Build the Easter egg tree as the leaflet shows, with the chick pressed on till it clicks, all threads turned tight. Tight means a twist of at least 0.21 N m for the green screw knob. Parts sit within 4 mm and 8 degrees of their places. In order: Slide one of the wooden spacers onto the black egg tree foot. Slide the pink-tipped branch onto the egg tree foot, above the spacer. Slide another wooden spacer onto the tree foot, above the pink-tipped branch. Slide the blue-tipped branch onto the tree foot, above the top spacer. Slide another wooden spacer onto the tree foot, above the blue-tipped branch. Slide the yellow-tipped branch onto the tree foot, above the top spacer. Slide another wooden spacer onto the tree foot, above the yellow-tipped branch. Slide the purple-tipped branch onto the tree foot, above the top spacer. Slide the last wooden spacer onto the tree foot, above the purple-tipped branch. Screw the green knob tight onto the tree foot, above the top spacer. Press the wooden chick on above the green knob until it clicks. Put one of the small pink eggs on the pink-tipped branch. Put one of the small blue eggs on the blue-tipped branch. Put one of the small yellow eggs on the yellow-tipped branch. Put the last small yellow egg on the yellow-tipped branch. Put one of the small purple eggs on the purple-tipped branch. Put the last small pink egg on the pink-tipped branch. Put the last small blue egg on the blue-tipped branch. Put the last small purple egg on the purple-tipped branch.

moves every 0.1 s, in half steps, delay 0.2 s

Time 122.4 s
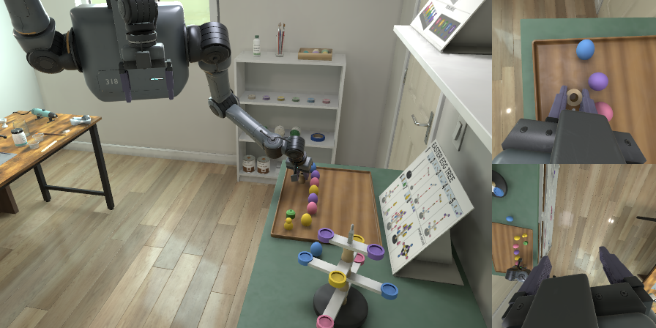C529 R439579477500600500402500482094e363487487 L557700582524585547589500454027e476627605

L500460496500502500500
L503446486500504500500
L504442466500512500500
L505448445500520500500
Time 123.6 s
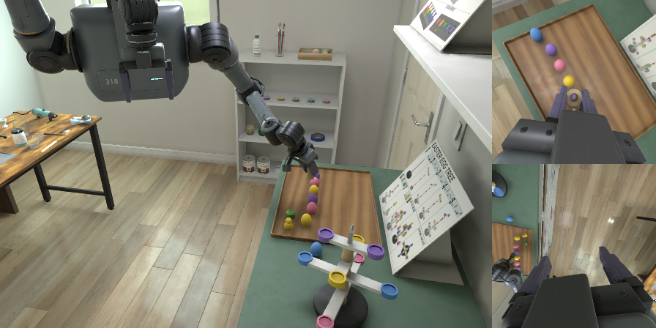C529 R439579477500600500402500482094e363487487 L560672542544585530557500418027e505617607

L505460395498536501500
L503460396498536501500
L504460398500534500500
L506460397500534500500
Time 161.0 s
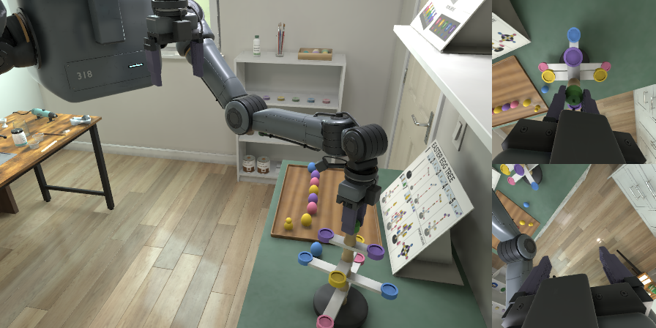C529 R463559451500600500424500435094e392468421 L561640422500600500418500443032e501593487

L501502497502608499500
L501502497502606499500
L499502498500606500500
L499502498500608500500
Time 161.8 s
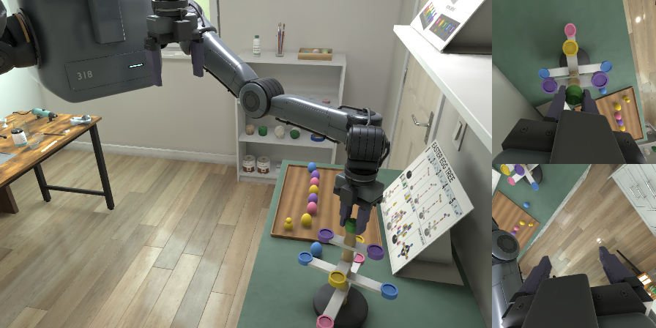C529 R463559451500600500424500435094e392468421 L561640422500600500451500587032e512579485

L500502500501608502500
L500502500500608500500
L500502500500608500500e507480497
L500502500502604499500
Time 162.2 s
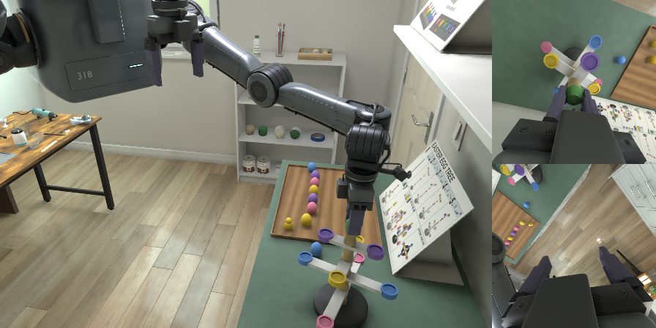C529 R463559451500600500424500435094e392468421 L561640422500600500532500595032e516572485

L500502500502590499500
L500502500500572500510
L500502500500540500500
L500502500502512499500
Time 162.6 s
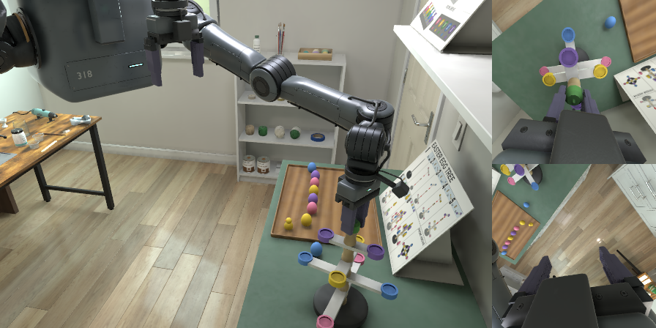C529 R463559451500600500424500435094e392468421 L561640422500600500585500552032e518568484

hold
hold
hold
hold
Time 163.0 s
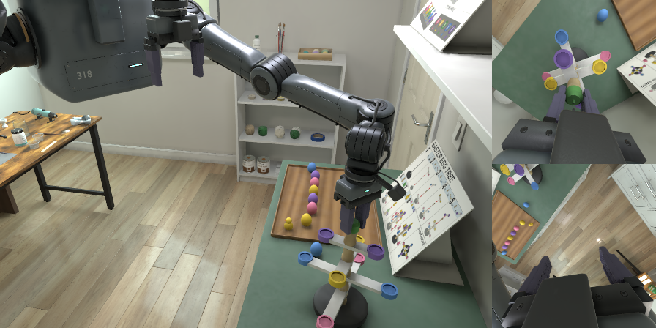C529 R463559451500600500424500435094e392468421 L561640422500600500588500547032e518567484

hold
hold
hold
L500500500500470500500
L500500500500438500500
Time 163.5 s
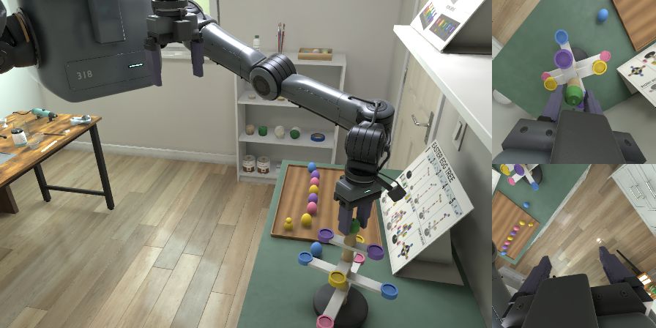C529 R463559451500600500424500435094e392468421 L561640422500600500588500547042e517568484

L500500500500416500500e493524505
L500498500499400498500
L498500501500394500500
L502500499500392500500
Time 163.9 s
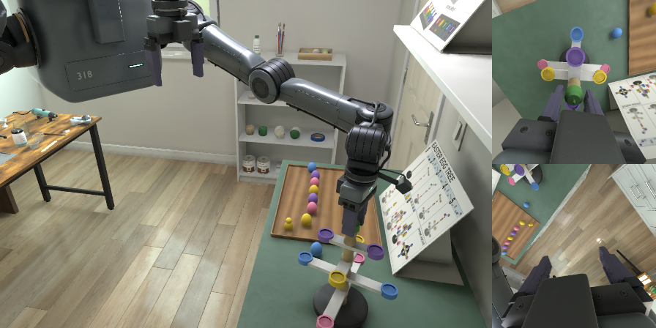C529 R463559451500600500424500435094e392468421 L561640422500600500544500590042e516572485

L500502500500392500500
L498500501499392498500
L500500500500392500500
L502500499500392500500
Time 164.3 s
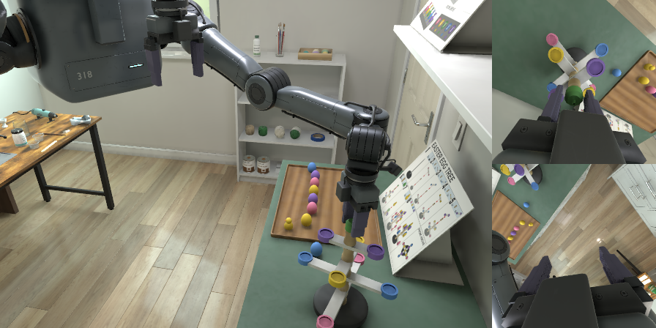C529 R463559451500600500424500435094e392468421 L561640422500600500464500593042e513578485

L500500500500392500500
L498502501500392500500
L500500500500392500500
L499500498500392500500
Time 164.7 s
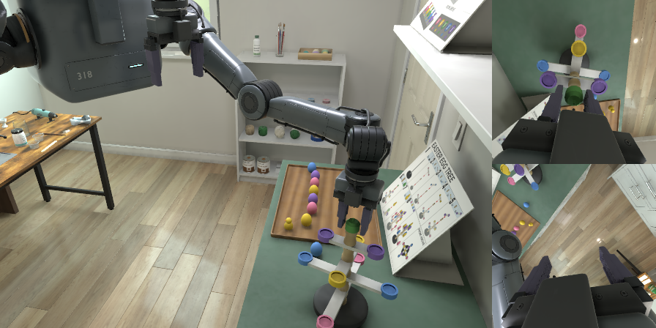C529 R463559451500600500424500435094e392468421 L561640422500600500406500535042e508585485

L500500500502392499500
L500500500501392497500
L500500500499392498500
L500502500500394500500
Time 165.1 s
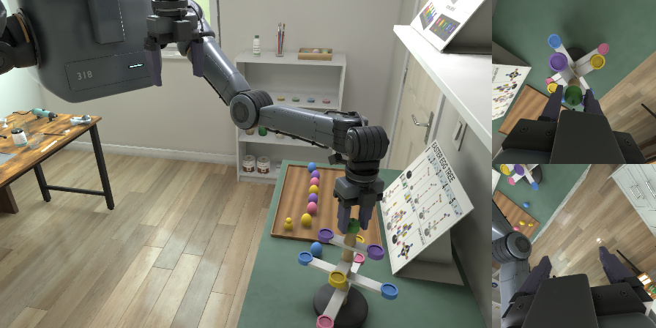C529 R463559451500600500424500435094e392468421 L561640422500600500412500453042e502591486

L500500500500394500500
L500498500499392498500
L500502500499392498500
L500502500500392500500
